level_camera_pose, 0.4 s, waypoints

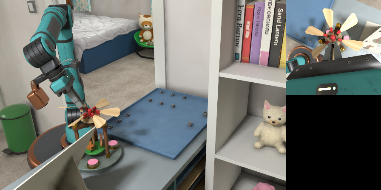R -253 479 994, 47 88 2, 4 0 -100, 7. Camera 1494, -2 42 91, 100 6 0
R437620499547588502504500400007

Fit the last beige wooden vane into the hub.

R437622499550587500501500400000
